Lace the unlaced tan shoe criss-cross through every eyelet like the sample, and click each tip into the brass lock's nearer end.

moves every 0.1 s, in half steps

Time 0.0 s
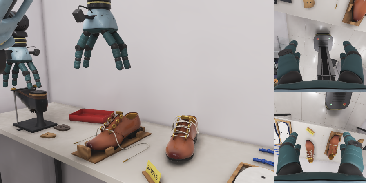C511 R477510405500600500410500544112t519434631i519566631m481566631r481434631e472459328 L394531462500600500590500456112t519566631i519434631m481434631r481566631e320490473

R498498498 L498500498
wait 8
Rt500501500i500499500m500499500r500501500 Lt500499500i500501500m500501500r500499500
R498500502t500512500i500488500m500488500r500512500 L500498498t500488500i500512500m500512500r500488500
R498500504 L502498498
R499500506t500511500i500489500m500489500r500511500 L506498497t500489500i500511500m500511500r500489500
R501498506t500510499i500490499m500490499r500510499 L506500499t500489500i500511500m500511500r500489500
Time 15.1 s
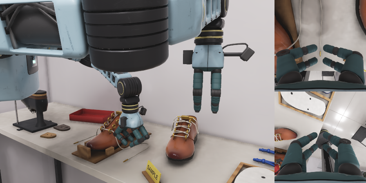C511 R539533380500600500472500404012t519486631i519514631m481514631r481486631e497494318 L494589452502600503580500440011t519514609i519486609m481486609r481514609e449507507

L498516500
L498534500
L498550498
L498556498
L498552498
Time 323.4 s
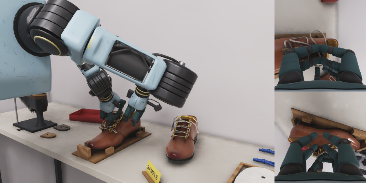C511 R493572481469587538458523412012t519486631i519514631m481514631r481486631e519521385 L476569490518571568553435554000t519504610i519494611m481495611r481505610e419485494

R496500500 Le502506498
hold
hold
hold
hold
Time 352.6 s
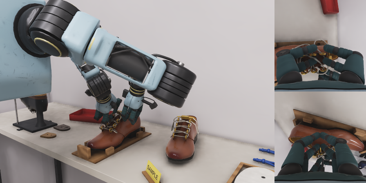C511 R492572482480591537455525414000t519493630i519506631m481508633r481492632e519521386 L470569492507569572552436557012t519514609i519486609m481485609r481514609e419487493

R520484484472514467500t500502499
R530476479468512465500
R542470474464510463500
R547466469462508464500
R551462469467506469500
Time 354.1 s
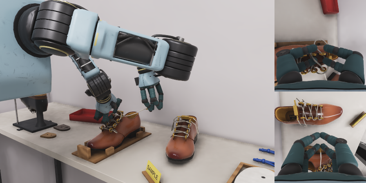C511 R516555467524597495455507411000t519493630i519506631m481508633r481492632e523508396 L470569492507569572552436557012t519514609i519486609m481485609r481514609e419487493

hold
hold
hold
R502496496
R509494493
R517490488 L496492498
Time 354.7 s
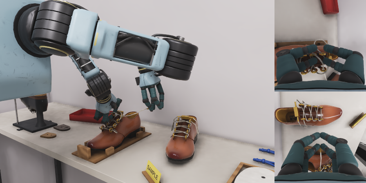C511 R517555466524597495455507411000t519493630i519506630m481508633r481492632e523507395 L470569492507569572552436557012t519514609i519486609m481485609r481514609e419487493

R523486486500498500500 L496484496
R523486490500488500500 L493474493499496494500
R520488496498472502500 L491470489499488486500
R511492509495442507500 L486476481495468468500
R504496516493420509500 L483486476494454456500
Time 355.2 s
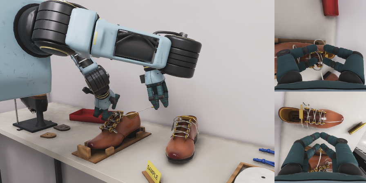C511 R522553465523597498473505404000t519493630i519506630m481508633r481492632e524506392 L469565490507570572539432562012t519514609i519486609m481485609r481514609e418485494

R500498516495430507500 L484494480494460462500
L491498487498476476500
hold
R498498500500494500500
hold
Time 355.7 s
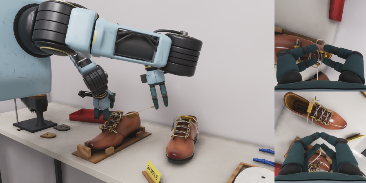C511 R522553467520598502497502400000t519493630i519506630m481508633r481492632e524505391 L467564488506570571520429568012t519514609i519486609m481485609r481514609e418487495

hold
R493498511498480502500 L493500493497486486500
R487500525496458504500 L490500485495472470500
R480502542495430507500 L487500475493452452500
R474504557493408509500 L485500467492438439500
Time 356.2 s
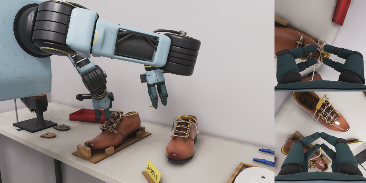C511 R520553472517598504522500402000t519493630i519506630m481508633r481492632e524505394 L466565485506571570496430571012t519514609i519486609m481485609r481514609e418488496

R468504564491392511500 L486500463489428429500
R464504566491384511500 L488500461488424425500
R458504559493382511500 L490500461488422423500e498536498
R453506549495380509500 L492498461488422421500e505518491
R447508535497378506500 L494496462488422421500e505510491
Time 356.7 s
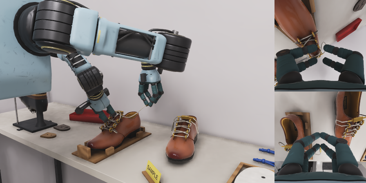C511 R512555484505600507585500448000t519493630i519506630m481508633r481492632e521503403 L465565477507573568430455555012t519514609i519486609m481485609r481514609e417495496

R442512526498378504500 L496494462488422421500e511500487
R438512520498376504500 L502494464488420423500e511504487
R439512514498378504500 L510492465486420425500e511514485
R439512510499378506500 L526492463483418427500
R439510508499384506500 L543490464481416432500
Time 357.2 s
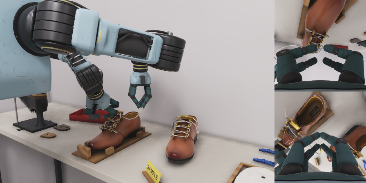C511 R501557487496600506596502529000t519493630i519506630m481508633r481492632e518504409 L468563470508575566400505507012t519514609i519486609m481485609r481514609e419497492

R435510509500400504500 L554490462477414434500
R433510509500420502500 L561490464477412434500
R429510509502440502500 L563488463475412434500
R429510511502454502500 L561488468477414436500e514526464
R437508510502466502500 L552488473480426444500
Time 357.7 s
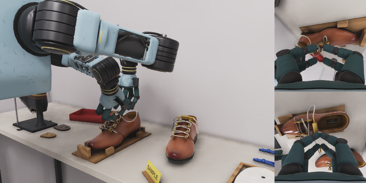C511 R487560489492600503570503572000t519493630i519506630m481508633r481492632e515505414 L480562463505582557426542448012t519514609i519486609m481485609r481514609e423505485

R448506507502474502500 L542490480483440455500
R466502503 L532492497491462469500
R482500502500492500500 L528494515498480480500
L532494539507492485500
L538494556511498489500
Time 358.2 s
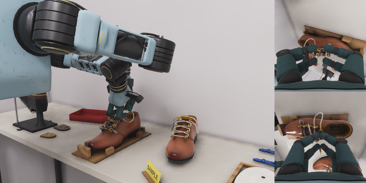C511 R482560490491600503563503578000t519493630i519506630m481508633r481492632e513505417 L487560465508583556448551432012t519514609i519486609m481485609r481514609e424507482

L543492566513500489500
L543494570513502489500
L535502565511502491500
L526512556509502493500
L514516543
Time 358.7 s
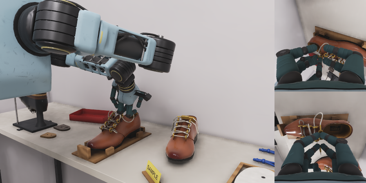C511 R482560490491600503563503578000t519493630i519506630m481508633r481492632e513505417 L495561477513578562451559436012t519514609i519486609m481485609r481514609e424505483

L505516528
L500512516
hold
L498502502
hold
hold
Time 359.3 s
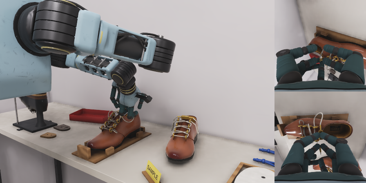C511 R482560490491600503563503578000t519493630i519506630m481508633r481492632e513505417 L496563480514577562451560437012t519514609i519486609m481485609r481514609e423506484

hold
L495506509
L492514517
L492516519
L493512515
L497508508
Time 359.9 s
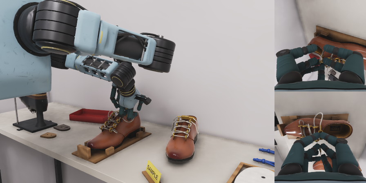C511 R482560490491600503563503578000t519493630i519506630m481508633r481492632e513505417 L495565483514577562451560437012t519514609i519486609m481485609r481514609e422507485

hold
L498500500
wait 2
Lt500495500i500505500m500505500r500495500
hold
Lt500495500i500505500m500505500r500495500
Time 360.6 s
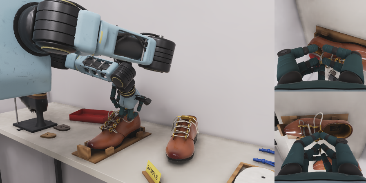C511 R482560490491600503563503578000t519493630i519506630m481508633r481492632e513505417 L496566483514577562451560437006t519511609i519489609m481488609r481511609e422507485

Lt500495500i500505500m500505500r500495500
Lt500495500i500505500m500505500r500495500
Lt500495500i500505500m500505500r500495500
Lt500495500i500505500m500505500r500495500
Lt500494499i500506499m500506499r500494499
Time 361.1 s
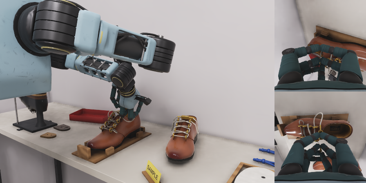C511 R482560490491600503563503578000t519493630i519506630m481508633r481492632e513505417 L496566483514577562451560437000t519505610i519493611m481493610r481507610e422507485

Li500507499m500501499r500499499
Lt500497497i500505496m500504496r500496496
Lt500494494i500509492m500508493r500492493
Lt500491492i500513488m500513490r500488491
Lt500490491i500515487m500514489r500486489
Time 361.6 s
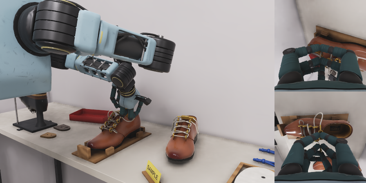C511 R482560490491600503563503578000t519493630i519506630m481508633r481492632e513505417 L496566483514577562451560437000t519504610i519494611m481494610r481505609e422507485

hold
Lt500491492i500514488r500487490
Lt500491493
hold
hold
hold
hold
hold
hold
hold
hold
hold
hold
hold
hold
hold
hold
hold
hold
hold
Ri500496499
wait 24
Ri500497498
hold
hold
Rt500501499
hold
hold
hold
hold
hold
Rt500502500
hold
hold
Rt500502499i500496499
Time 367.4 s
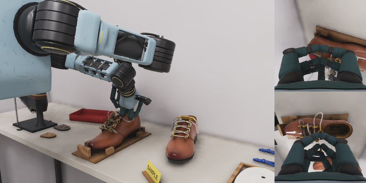C511 R482560490491600503563503578000t519493630i519506630m481508633r481492632e513505417 L496566483514577562451560437000t519504610i519494611m481494610r481505609e422507485

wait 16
Rt500499500i500500499m500494497r500506497
Rt500493500i500507500m500501497r500500498
Rt500489501i500512501m500506498r500495499
Rt500491501m500506499r500494499
Rt500496500i500507500m500506499r500494499
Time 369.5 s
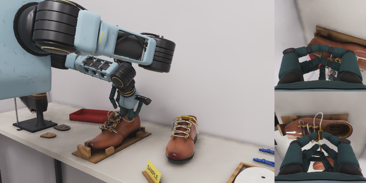C511 R482560490491600503563503578015t519484631i519515631m481512631r481489631e513505417 L496566483514577562451560437000t519504610i519494611m481494610r481505609e422507485

Ri500502500m500503500r500497500
Rt500501500i500499500m500501500e502486502
Re504474504
R496498500t500501500e503468508
R488498505t500501500i500499500e499474508
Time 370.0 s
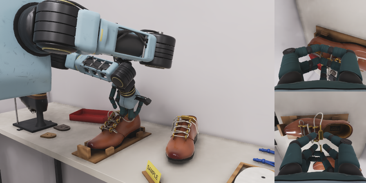C511 R482560490491600503563503578016t519484631i519516631m481514631r481486631e514502417 L496566483514577562451560437000t519504610i519494611m481494610r481505609e422508485

R479496512502500502500t500501500i500499500
R466498524504498504500t500501500
R455498533509496505500t500501500i500499500 L496500500
R451504537513496507500t500501500i500499500 L496504500496500502500
R455508535513496507500 L498510498491502507500
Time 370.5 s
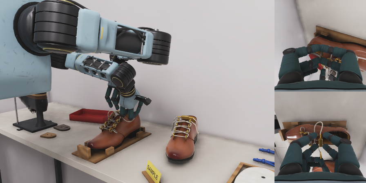C511 R476560495489599506562502579013t519485631i519515631m481514631r481486631e511501421 L496566483514577562451560437000t519504610i519494611m481494610r481505609e422507485

R468512525511498505500 L498518496485504512500
R481514514 L498524496481506514500
L498524496483506514500
L498518498485504512500
L498510498
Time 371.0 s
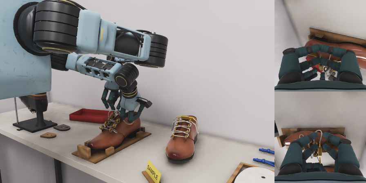C511 R472562499487599510561500579013t519486631i519514631m481514631r481486631e509503423 L495570483508584553444548432000t519504610i519494611m481494610r481505609e422509484

hold
R498500498
hold
hold
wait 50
Rt500504500i500495500m500495500r500505500 L496500502496498504500t500490491i500516486m500515487r500485487
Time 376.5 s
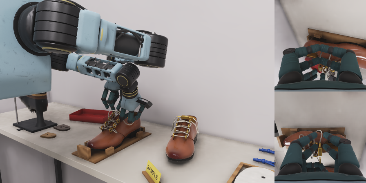C511 R472563499487599511561500579012t519486631i519514631m481514631r481486631e509503423 L495571483507586551443546432000t519504610i519494611m481494610r481505609e422509484

L496500502497498506500t500486487i500521479m500520480r500481481
Rt500504500i500495500m500495500r500505500 Li500521478m500521479r500480480
Rt500504500i500495500m500495500r500505500 Lt500486487i500521478
Rt500504500i500495500m500495500r500505500
Rt500504500i500495500m500495500r500505500
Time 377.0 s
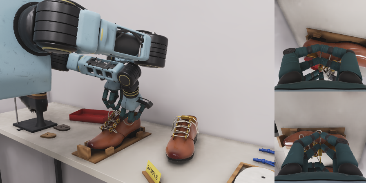C511 R472563499487599511561500579000t519492631i519507631m481507631r481493631e509503423 L495571483504587550443543430000t519503609i519494610m481494610r481504609e423509483

Rt500504500
Rt500506497i500489495m500489495r500511495
Rt500510495i500484492m500484492r500516492
Rt500503498i500493497m500493497r500507497
Rt500503499
Ri500495498m500494498
Rt500503499m500494497r500506497
Rt500503499
Rm500494497
Rr500505498
Rm500495498
Rt500502499i500495498
hold
Ri500496498
hold
hold
Rm500496498
Rr500504498
hold
hold
hold
Rr500504498
hold
Rt500502499m500496498
hold
Rr500504498
hold
hold
hold
Rm500497498
hold
hold
Ri500497498
Rt500501499
Rr500503498
hold
Rt500502499
hold
hold
hold
hold
hold
hold
hold
hold
Ri500496498
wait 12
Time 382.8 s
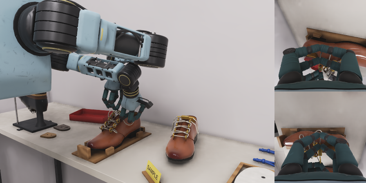C511 R472563499487599511561500579000t519493630i519506630m481507630r481493630e509503423 L495571483504587550443543430000t519503609i519494610m481494610r481504609e423509483

hold
hold
hold
hold
Ri500497498
hold
Ri500497499
hold
hold
hold
hold
hold
hold
hold
hold
hold
hold
hold
hold
hold
Ri500496498
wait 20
Ri500497499
hold
hold
hold
hold
hold
hold
hold
hold
hold
hold
hold
hold
hold
Ri500496498
hold
hold
hold
hold
hold
hold
hold
hold
hold
hold
hold
hold
hold
hold
hold
hold
hold
Ri500497499
hold
hold
hold
hold
hold
hold
hold
hold
hold
hold
hold
hold
hold
hold
Ri500496498
hold
hold
hold
hold
hold
hold
hold
hold
hold
hold
hold
hold
hold
hold
hold
hold
hold
Ri500497499
hold
hold
hold
hold
hold
hold
hold
hold
hold
hold
hold
hold
hold
hold
hold
Ri500496498
hold
hold
hold
hold
hold
hold
hold
hold
hold
hold
hold
hold
hold
hold
hold
Ri500497499
hold
hold
hold
hold
hold
hold
hold
hold
hold
hold
hold
hold
hold
hold
hold
Ri500496498
hold
hold
hold
hold
hold
hold
hold
hold
hold
hold
R498500498 L494500499505502506500
R498502498 L492502499509504511500
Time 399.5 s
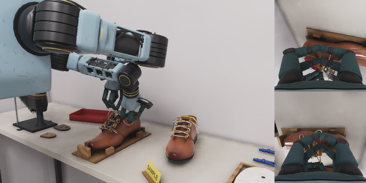C511 R472563499487599511561500579000t519493630i519506630m481507630r481493630e509503423 L495571483503586551442543431000t519503609i519494610m481494610r481504609e423509483

R498504498 L492502499514506515500
R500504498 L492502501516508516500
L492502501516510518500
Ri500497499 L492502501514508517500
R498500498
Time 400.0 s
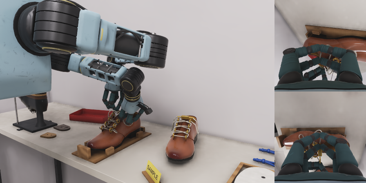C511 R473563499487599511561500579000t519493630i519506630m481507630r481493630e509503422 L494572484497581559433542439000t519503609i519494610m481494610r481504609e426509477

hold
hold
L496498500502500500500
hold
hold
hold
hold
hold
hold
hold
hold
hold
hold
hold
hold
hold
Ri500496498
hold
hold
hold
hold
hold
hold
hold
hold
hold
hold
hold
hold
hold
hold
hold
Ri500497499
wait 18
Ri500496498
hold
hold
hold
hold
hold
hold
hold
hold
hold
hold
hold
hold
hold
hold
Ri500497499
hold
L496500500
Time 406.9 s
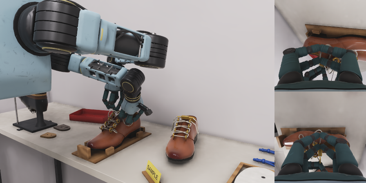C511 R473563498487599511561500579000t519493630i519506631m481507630r481493630e509503422 L494572484496580561432542440000t519503609i519494610m481494610r481504609e426509476

L492500503
L490500505
L488498505
L490498505
L490498503
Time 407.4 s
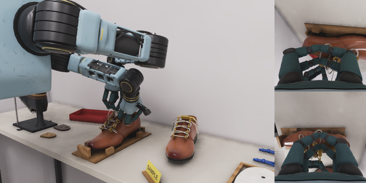C511 R473563498487599511561500579000t519493630i519506631m481507630r481493630e509503422 L492572485496580561432542440000t519503609i519494610m481494610r481504609e425509478

L492498503
L492500503
R498500498 L492500503
L492502505
R500500498 L492502505
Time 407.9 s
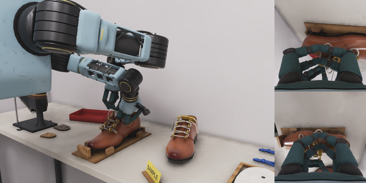C511 R473564498486599511561500579000t519493630i519506631m481507630r481493630e509503422 L492572485496579561432542440000t519503609i519494610m481494610r481504609e425510479

Li500520479m500520480r500481481
Lt500488489i500518482m500518483r500483484
R500498498500500500500 L494500503t500490492i500516486m500515487r500485488
Lt500491494i500514489m500513490r500488491
Lt500493495i500511491m500510492r500491493
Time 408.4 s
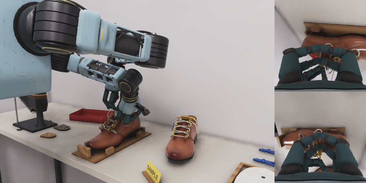C511 R473563498486598511561500579000t519493630i519506631m481506630r481493630e510503422 L491572485496579561432542440000t519504610i519494611m481494610r481504610e425510479

R498500498 Lt500495497i500508494m500507495r500493495
Ri500496498 Lt500496497i500507495m500506496r500495496
hold
Lt500495497r500494496
Lt500495496i500508494m500508495
Lt500494496i500509493m500508494r500493495
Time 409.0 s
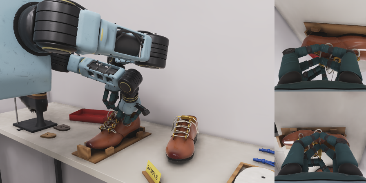C511 R473563498486598511561500579000t519493630i519506630m481506630r481493630e510503422 L491573485496579561432542440000t519504610i519494611m481493610r481505610e424510479

Li500510493m500509494r500492495
Lt500493495m500510493r500492494
Li500511492r500491494
Li500511491m500511492r500490493
Li500512491
Lt500495496i500509493m500508494r500493495
Lt500496497i500507495m500507496r500495496
hold
Lt500495497r500494496
Lt500495496i500508494m500508494
Ri500497499 Lt500494496i500509494r500493495
Li500510493m500509494r500492495
Lt500494495m500509493r500492494
Lt500493495i500511492m500510493r500491494
Li500511491m500511492r500491493
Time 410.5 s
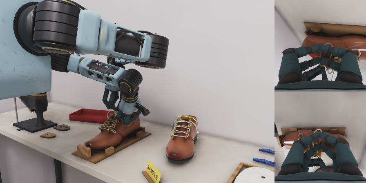C511 R473563498486598511561500579000t519493630i519506631m481506630r481493630e510503422 L491573485496579561432542440000t519504610i519494611m481494610r481505610e424510479

Lt500493495i500512491r500490493
Lt500493494r500490492
Lt500494495i500510492m500509493r500492494
Lt500496497i500507495m500507496r500495496
hold
Lr500494496
Lt500495497i500508494m500508495
Lt500494496i500509494m500508494r500493495
Li500510493m500509494r500492495
Lm500509493r500492494
Lt500493495i500511492m500510493r500491494
Lm500511492r500491493
Li500512491r500490493
Lt500493494i500513490m500512491r500489492
Ri500496498 Lt500494495i500511492m500510493r500491494
Lt500496497i500507495m500507496r500495496
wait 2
Lt500495497i500508495m500507495r500494496
Li500509494m500508494r500493495
Lt500494496i500509493m500509494r500492495
Li500510492m500509493r500492494
Lt500493495i500511492m500510493r500491494
Lm500510492r500491493
Li500512491m500511492r500490493
Li500511491m500510492r500491493
Rr500504499 Lt500496497i500508494m500507495r500494496
Li500507495m500507496
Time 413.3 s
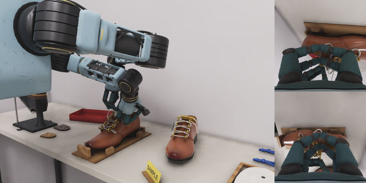C511 R473563498486598511561500579000t519493630i519506630m481506630r481493630e510503422 L491573485496579561432542440000t519504610i519493611m481493610r481505610e424510479

Ri500497499m500496499
Rr500504498 Lt500495497i500508494m500507495
Lt500495496i500509493m500508494r500493495
Rm500496498 Lt500494496m500509494
Li500510492m500509493r500492494
Lt500494495i500511492m500510493r500491494
Lt500493495m500510492r500491493
hold
Lt500496497i500508494m500507495r500494496
Li500508495m500507496
hold
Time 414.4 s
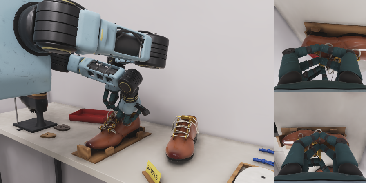C511 R473563498486598511561500579000t519493630i519506631m481506630r481493630e510503422 L491573485496579561432542440000t519504610i519493611m481493610r481505610e424510479

hold
Lt500495497i500509494m500508495
Lt500495496i500509493m500509494r500493495
Lt500494496i500510493r500492495
Li500511492m500510493r500492494
Lt500493495r500491493
Lt500494496i500510492r500492494
Rm500497498 Lt500495496i500509493m500509494r500493495
Lt500496497i500507494m500507495r500495496
Rm500497499 Li500508494
Rm500497499 Lr500494496
Lt500495497m500508495
Lt500495496i500509493m500508494r500493495
Lt500494496i500510493m500509494r500492495
Li500510492m500510493r500492494
Li500511492r500491494
Lt500493495i500512491m500511492r500491493
hold
Lt500495497i500509494m500508495r500494496
Ri500496499 Lt500496498i500507495m500507496
hold
Lt500495497i500508494m500507495
Ri500496498 Lt500495496m500508494
Li500509493r500493495
Lt500494495i500510492m500509493r500492494
Li500511492m500510493
Lt500494495r500491493
Lt500495496i500510493m500509494r500492495
Lt500496497i500508494m500507495r500495496
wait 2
Rm500496499 Lt500495497r500494496
Li500509494m500508495r500493496
Ri500497498 Lt500494496i500510493m500509494r500492495
Lr500492494
Li500511492m500510493r500491494
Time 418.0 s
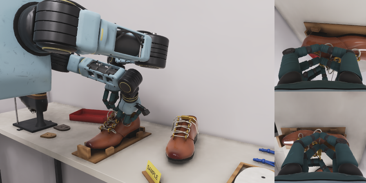C511 R473563498486598511561500579000t519493630i519506630m481506631r481493630e510503422 L491573485496579561432542440000t519504610i519493611m481493610r481505610e424510479

Lt500494495
Lt500495497i500509494m500508495r500493496
Lt500496497i500508494m500507495r500495496
hold
Lm500507495
Lr500494496
Lt500495497i500509494m500508495r500493496
L494498501500502500500t500495496i500509493m500508494r500493495
L492500499500518500500t500494496i500510493m500509494r500492495
R496500496 L489500495500538498500i500511492m500510493r500491494
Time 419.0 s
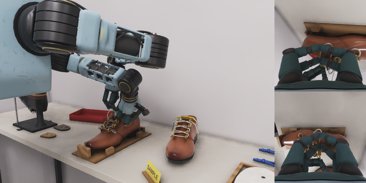C511 R473563498486598511561500579000t519493630i519506630m481506631r481493630e510503422 L491572485497579561431542442000t519504610i519493611m481493610r481505610e424510480

L487500495500540498500r500492494
R498500496 L486500497t500496497i500508494m500507495r500494496e484490536
R500498496 L488500501
R502498496 L488500505
R504500496
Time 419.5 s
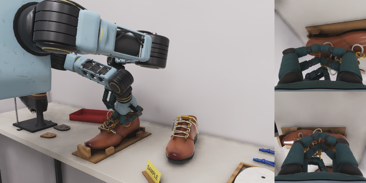C511 R473563498486598511561500579000t519493630i519506630m481506631r481493630e510503422 L490572484508579560422543455000t519504610i519493611m481493611r481505610e421508487

L489500507
R502502496 Lt500495497m500508495
Lt500495496i500509493m500509494r500493495
Rm500497499 Lt500494496i500510493m500510494
Rm500497499 Li500510492r500493495
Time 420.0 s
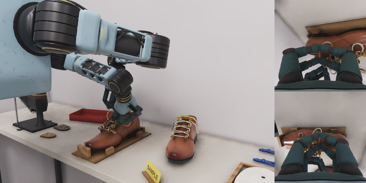C511 R473563497486598511561500579000t519493630i519506630m481506631r481493630e510503421 L490572484508579560421543455000t519504610i519493611m481493610r481503609e421508487

Rm500497499
Rm500497498 Lt500496497i500508495m500508496r500496497
hold
Li500508494m500509495r500495497
Lt500495496i500509493m500509494r500494496
Lm500510494
Lt500494496i500510492m500511493r500493495
Lt500494496i500511492
Rr500503499 Li500511491m500512492r500492494
Ri500496499 Lt500493495i500512491
Li500512490m500513491r500491493
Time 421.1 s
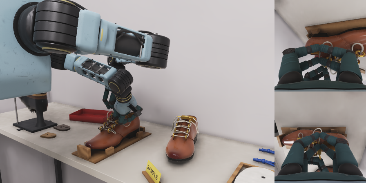C511 R473563497486598511561500579000t519492630i519506631m481506630r481493630e510503421 L490572484508579560421542455000t519504609i519493611m481492610r481503609e421508487

Li500513490
Lt500492494i500514489m500514490r500490492
hold
Lt500492493i500514488m500515489r500489491
hold
Lt500494495i500511491m500512492r500492494
Lt500496498i500508494m500509495r500495497
Li500507495m500508496r500496497
hold
Li500508494m500509495
Lt500495496i500509493m500510494r500494496
Li500510493
Lt500494496i500510492m500511493r500493495
Lt500494496i500511492
Lt500494495i500512491m500512492r500492494
Lt500493495
Li500513490m500513491r500491493
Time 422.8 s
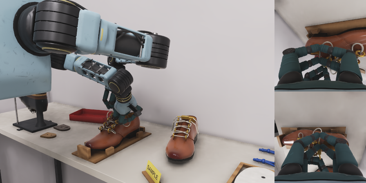C511 R473563497486598511561500579000t519492630i519506631m481506630r481493630e510503421 L490572484508579560421542455000t519503609i519493611m481492610r481503609e421508487

Li500513489m500514490
Lt500492494i500514489r500490492
Li500514488m500515489
Li500515488r500489491
Lt500491493i500515487m500516488r500489490
Lt500493495i500512490m500513491r500491493
Lt500495497i500509493m500510494r500494496
Lt500496498i500507495m500508496r500496498
hold
Li500508494r500496497
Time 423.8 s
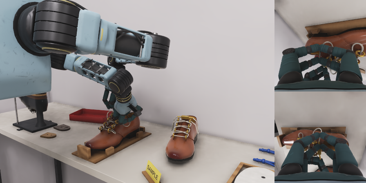C511 R473563497486598511561500579000t519492630i519506631m481506630r481493630e510503421 L490572484508579560421542455000t519504610i519493612m481492610r481503609e421508487

Lt500495497i500509494m500509495r500495497
Lt500495496i500510493m500510494r500495496
Li500510492r500494496
Lt500494496i500511492m500511493r500494495
Lt500496497i500509493m500509495r500496497
Li500508494m500508495
hold
Lm500508495
Li500509494m500509495
Lt500495497i500509493r500495497
Li500510493m500510494r500494496
